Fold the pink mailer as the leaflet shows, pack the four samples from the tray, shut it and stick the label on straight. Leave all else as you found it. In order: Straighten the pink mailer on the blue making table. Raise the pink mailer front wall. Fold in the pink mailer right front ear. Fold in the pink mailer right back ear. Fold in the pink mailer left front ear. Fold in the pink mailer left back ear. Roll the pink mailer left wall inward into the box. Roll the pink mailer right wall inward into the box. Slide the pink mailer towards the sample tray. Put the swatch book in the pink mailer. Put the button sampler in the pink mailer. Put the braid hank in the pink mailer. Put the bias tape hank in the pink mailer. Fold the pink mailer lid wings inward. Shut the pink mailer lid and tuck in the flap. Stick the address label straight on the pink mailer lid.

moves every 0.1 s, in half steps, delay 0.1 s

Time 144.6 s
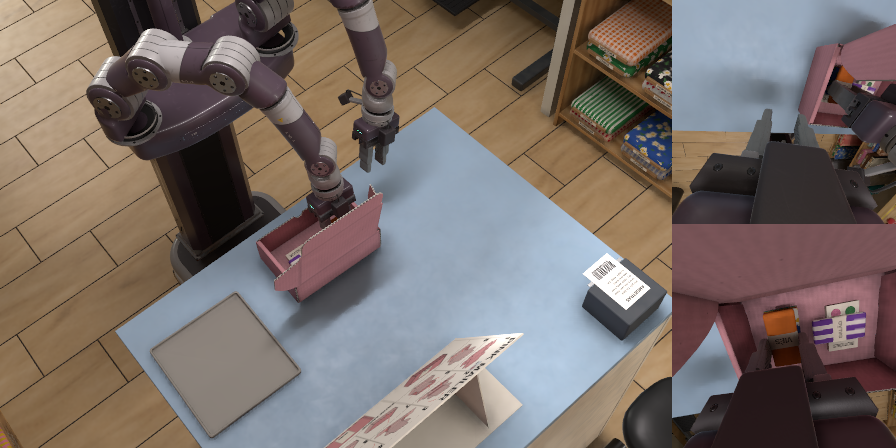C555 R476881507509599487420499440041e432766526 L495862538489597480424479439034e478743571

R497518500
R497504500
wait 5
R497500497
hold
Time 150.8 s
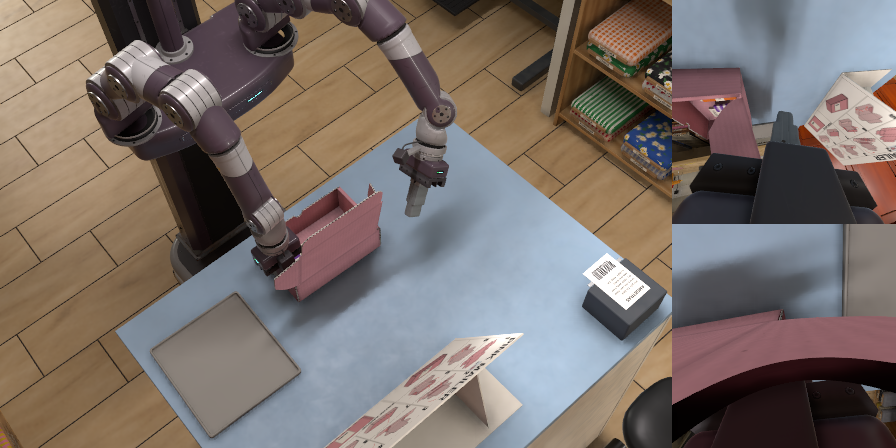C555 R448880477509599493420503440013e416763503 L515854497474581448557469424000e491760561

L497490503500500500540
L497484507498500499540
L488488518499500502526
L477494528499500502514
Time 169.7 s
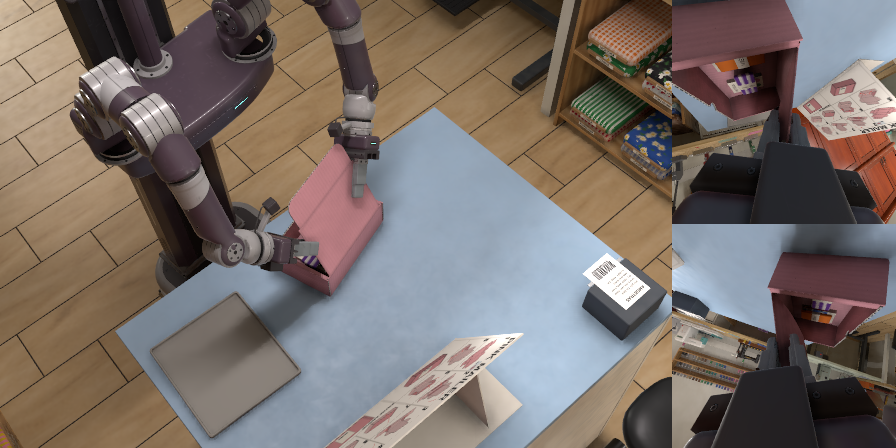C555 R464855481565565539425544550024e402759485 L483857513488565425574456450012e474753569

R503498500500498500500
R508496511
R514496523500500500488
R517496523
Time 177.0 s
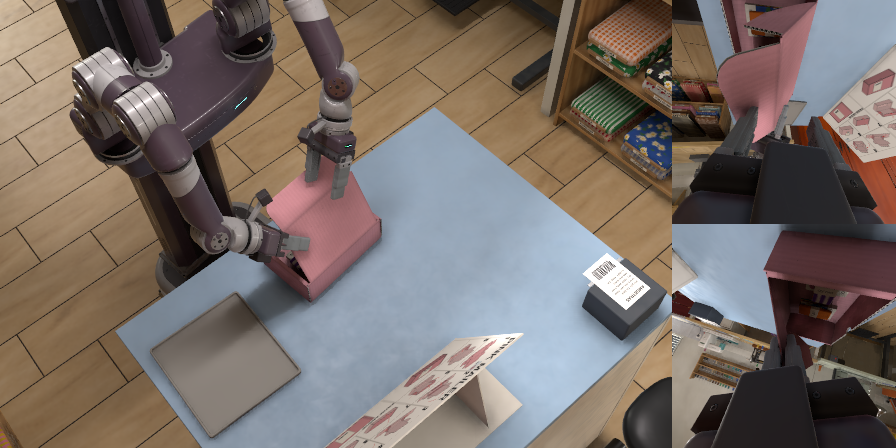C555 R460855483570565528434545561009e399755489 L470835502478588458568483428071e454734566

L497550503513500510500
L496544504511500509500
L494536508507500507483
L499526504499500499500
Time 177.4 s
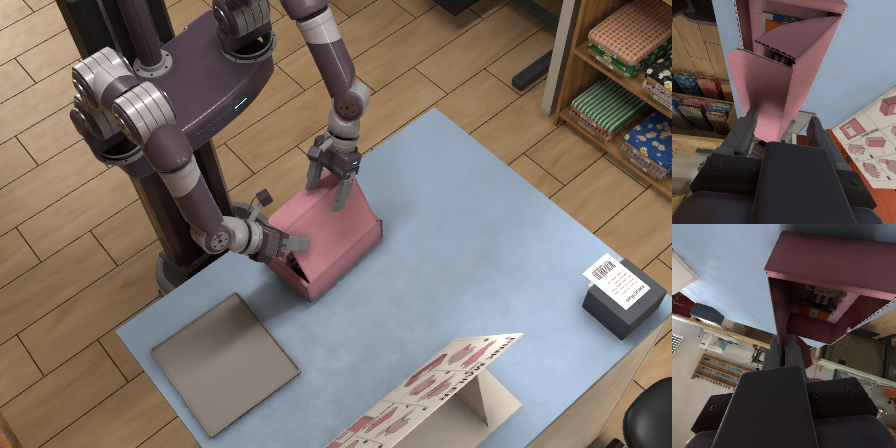C555 R460855483570565528434545561009e399755489 L469844503469589467568497427071e459741560

L504516496490498490500
L504508496490498490500
hold
hold
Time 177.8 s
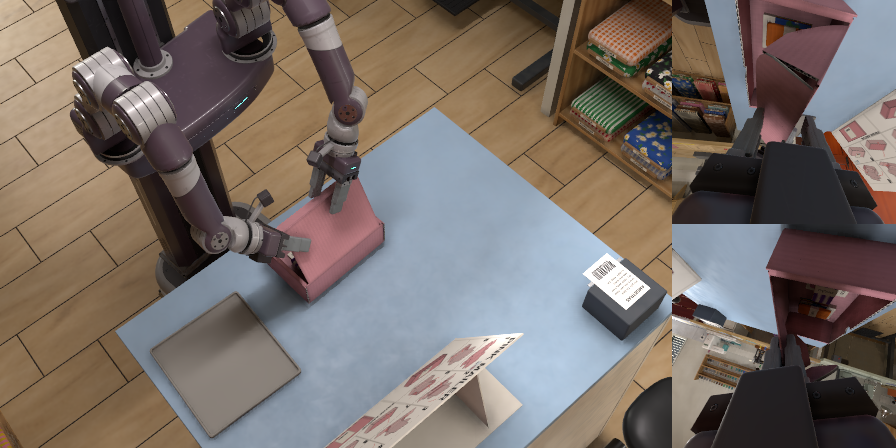C555 R460854483571565527436544562009e399755489 L469848503472589464569493428055e460743559

L500500500499500499485
hold
hold
hold
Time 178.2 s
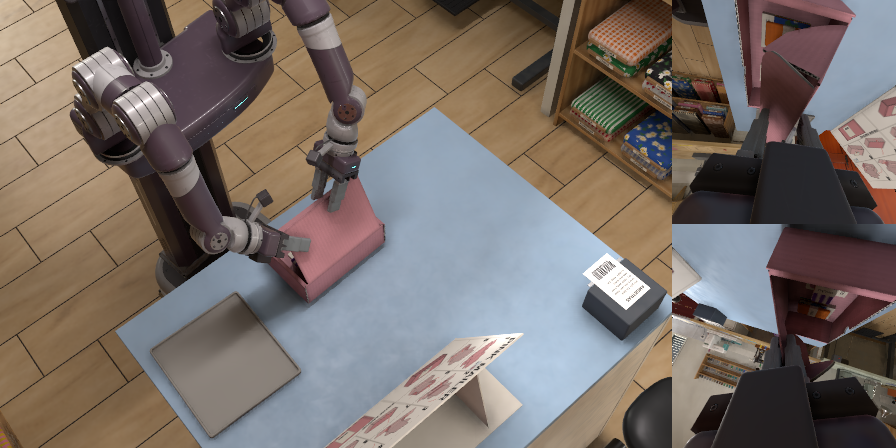C555 R460854483571565527436545562009e399755489 L469848503472589463569492428041e460742559

L500500503501500501507
L494488506508500509500
L491476508514500514500
L494476508517500514500
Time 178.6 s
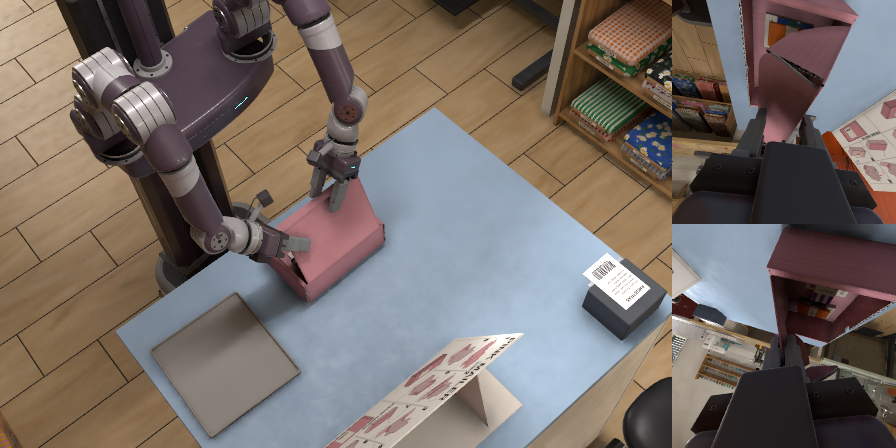C555 R460854483571565527436544563009e399755489 L469847503470589466569496427048e460742559

L497480506517500514494
L499484504515500513500
L499486504512500513500
L497490503508500509500
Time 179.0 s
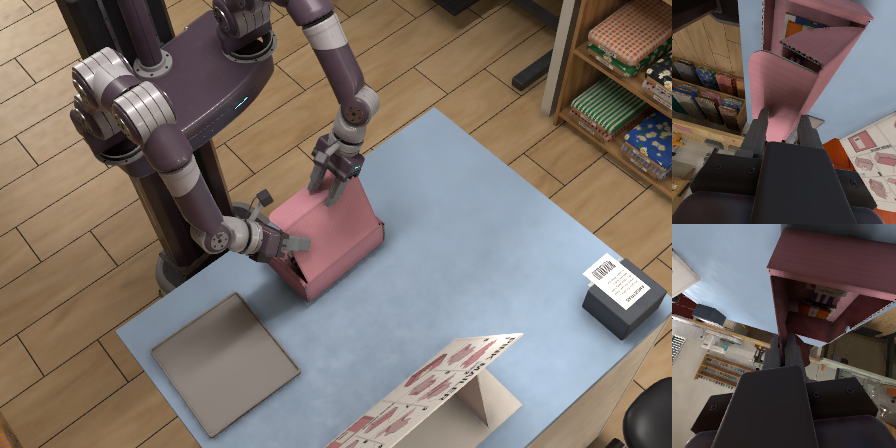C555 R460854483571565528435544562009e399755489 L468843504460589477568512428043e461743558

L499496501
hold
hold
R496500504500498503516
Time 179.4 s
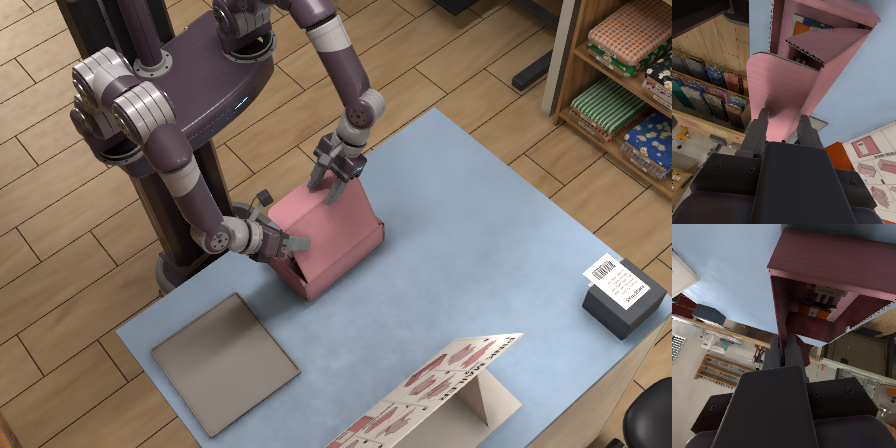C555 R460854483571565528435544562009e399755489 L468842505456588480568518429043e462744557

R493502507 L497498500499500499500
hold
R493498501497502500523
R472496491491512503500
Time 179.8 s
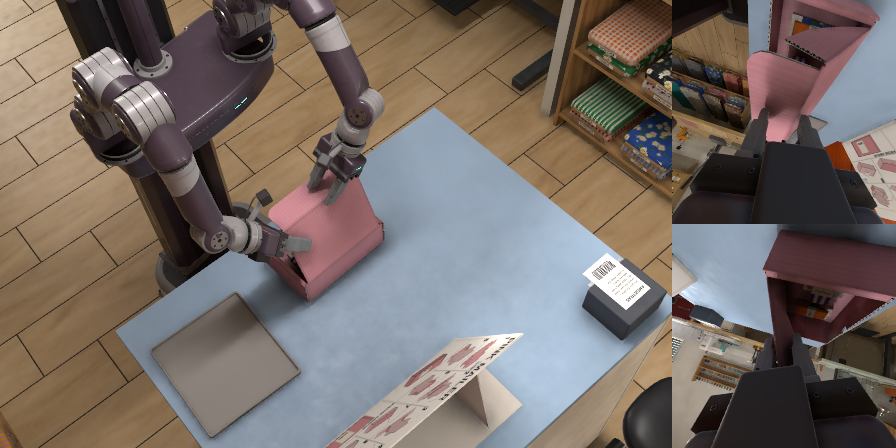C555 R459855483570566528434543562040e399755489 L468841504457588480568517428043e462744557

R447488482484524507512
R431466475487522515500
R428448472494512523500
R440458475497494525500 L499500501
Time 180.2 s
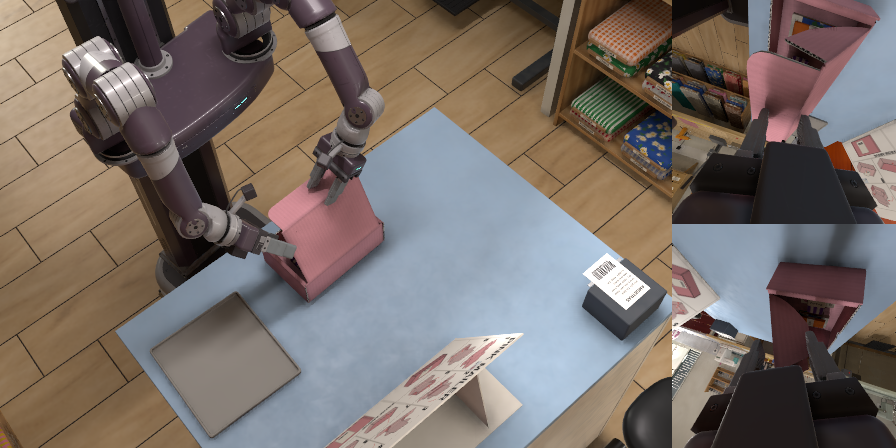C555 R448850479567573513440544567060e392748494 L467841504457588480568517428043e462744557

R452482482495480524500
R461512491487464521500
R467534501477452517500
R469542505473446512500
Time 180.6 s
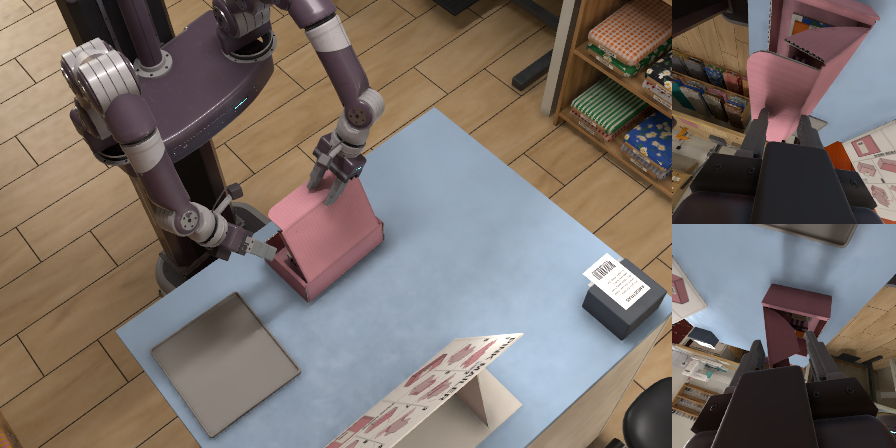C555 R438849475552584517422538550060e388741494 L468842504457588480568517428043e462744557

R469542508474446511500
R474540505473446509500
R482538504470446509500
R493532504470448507500
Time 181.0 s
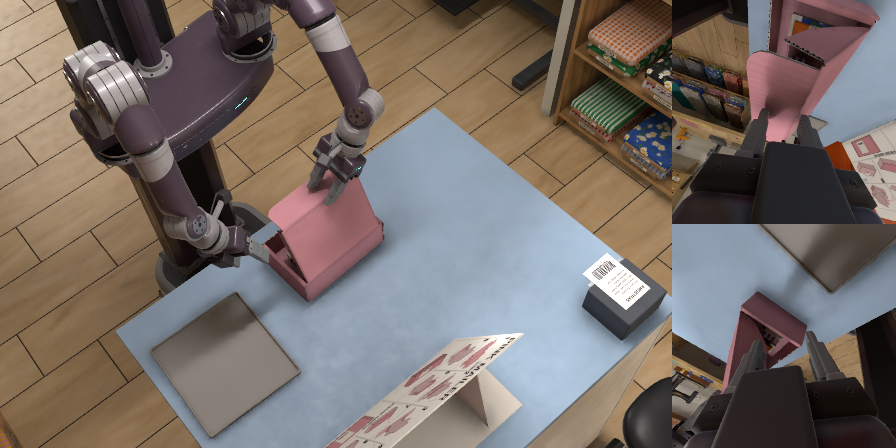C555 R432858476538591517407537506060e390744492 L468842504457588480568517428043e462744557

R504526501470448504500
R508524503470448504500
R508522503470448504500
R510522502469448502500
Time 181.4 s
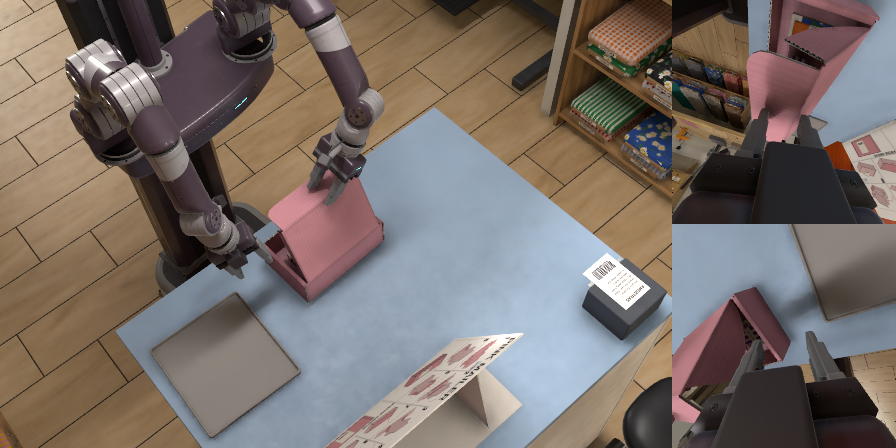C555 R433865476529595510413531461060e395748494 L468842504457588480568517428043e462744557

R510520502472452502500
R504510501483472503500
R501502501
hold
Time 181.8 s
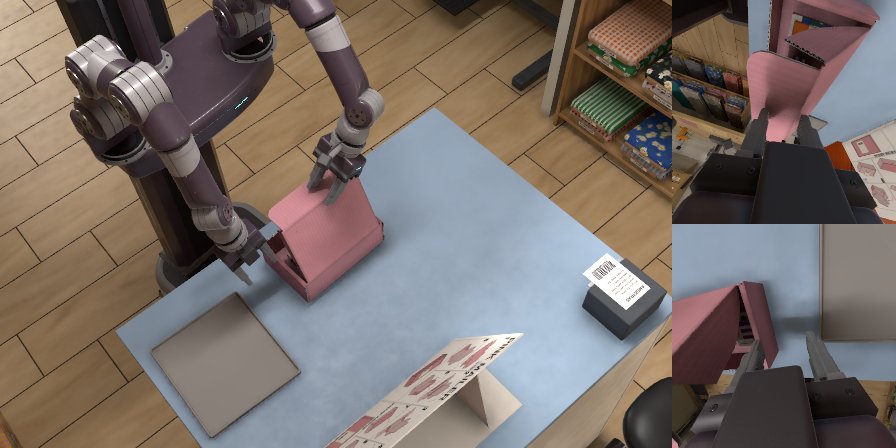C555 R435868476526597501427521435060e398751497 L467842504457588480568517428043e462744557

R499500501500500500500
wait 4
L499500504
hold
hold
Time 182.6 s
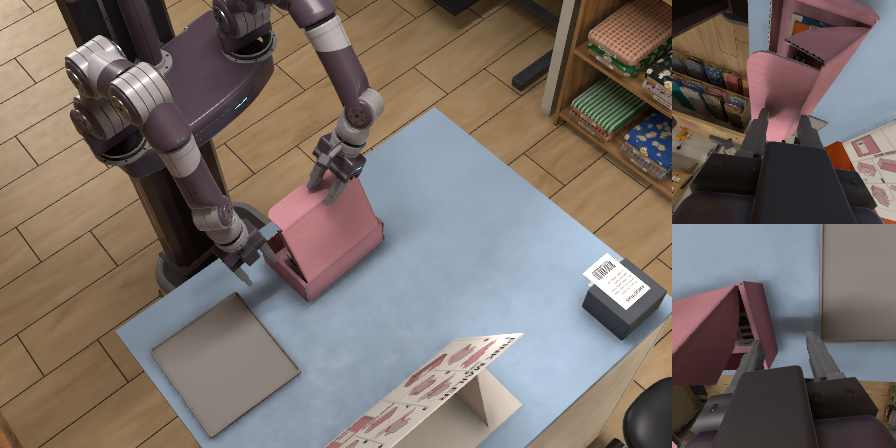C555 R435869476526597501427521435060e398751497 L467842505457588480568517428043e462744557

hold
R510512513499500499500
R517524520
R514522514499500499500
R506514506
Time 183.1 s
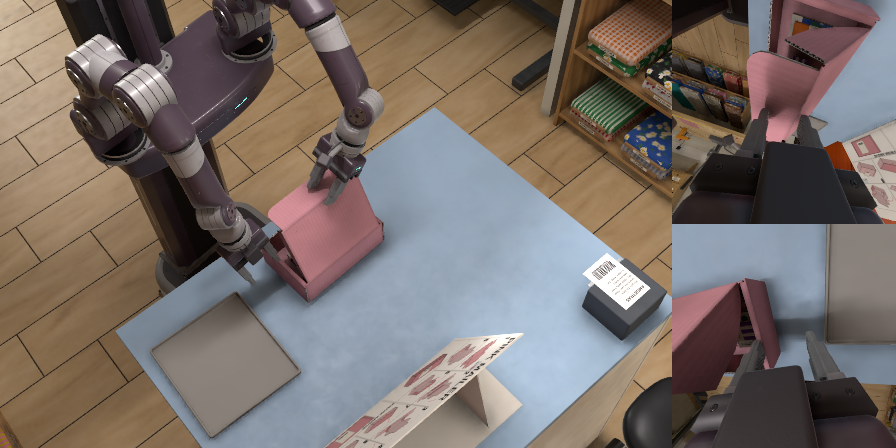C555 R436872478526596501427521435060e400754498 L467842505457588480568517428043e462744557

R500512503
R499510501
R497510503
L500500500
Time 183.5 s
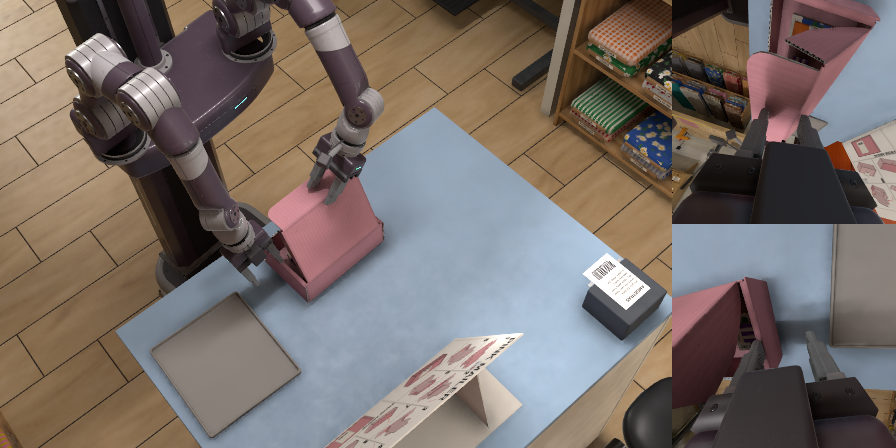C555 R437874479527596501428521434060e400756498 L467842505457588480568517428043e462744557

hold
hold
L496510504496500499500
L493518507493502496500
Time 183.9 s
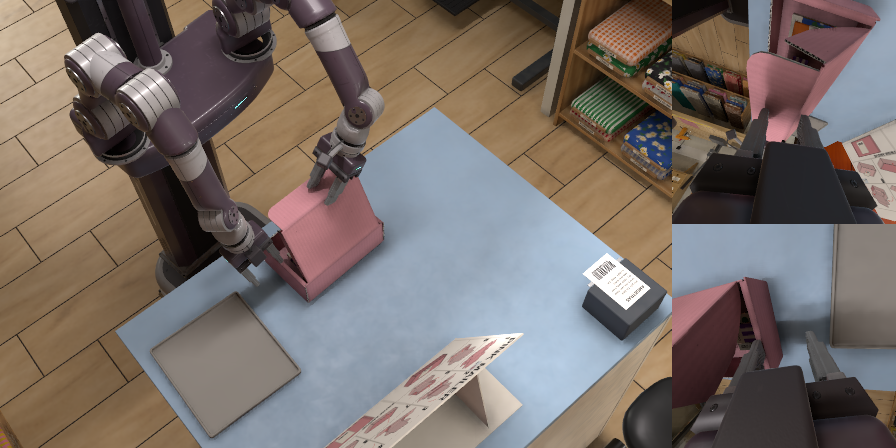C555 R437874479528596502428522435060e400756498 L467842505457588480568517428043e462744557

L493520507493502493500
L493522507492502491500
L493522507489502491500
L494520506486500488497
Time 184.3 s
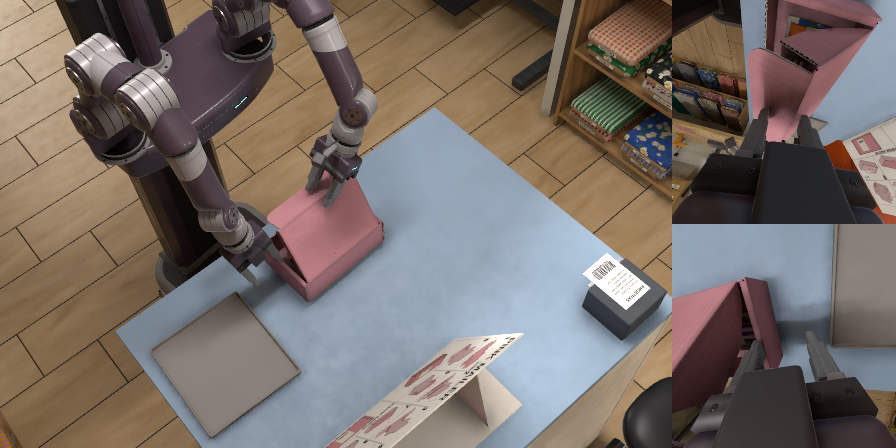C555 R437874479528596502428522435060e400756498 L466846506461589476567510427043e461744558

L496520504485500484500
L496520504485500484500
L496522504481500483500
L496524504476500481493
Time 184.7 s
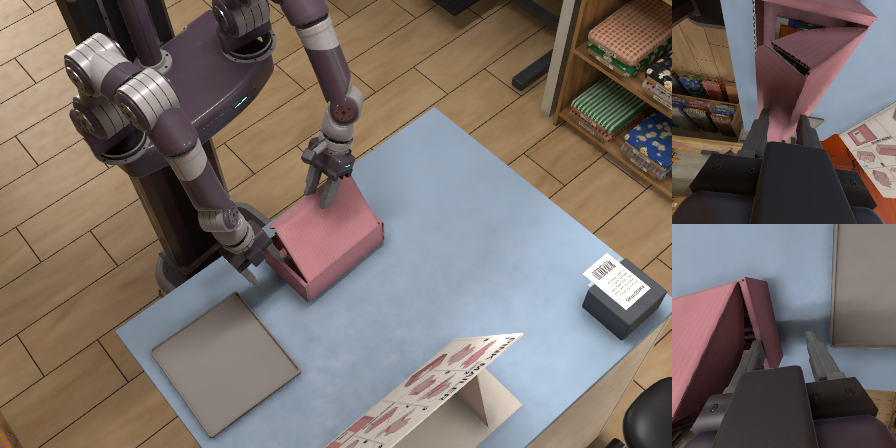C555 R437874479528596502428522435060e400756498 L465850507469589466567495426040e459742559

L493526507476500478500
L491528511476500476500e486510508
L490528513478500477500
L490528510476498478497
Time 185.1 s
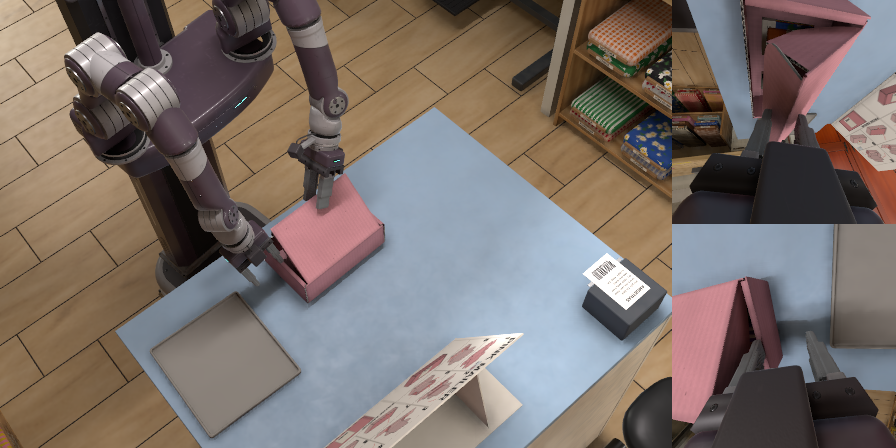C555 R438874479528596501428522435060e400757498 L463856509483585450564471429034e457744561

L490530510476500478500
L491530511476500478500
L491530508476500478500
L493528507481500480500
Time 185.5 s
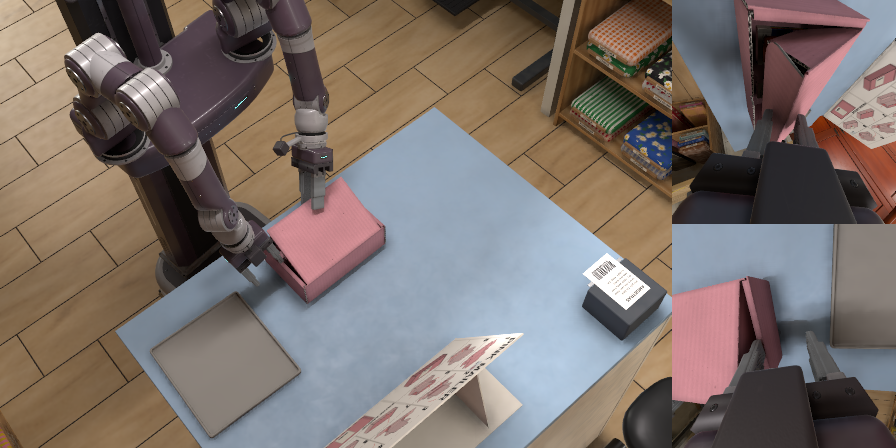C555 R438874479528596501428522435060e400756498 L461862511496576436558450436033e453751564

L497516506489498488500
L500506500496498496500
hold
hold
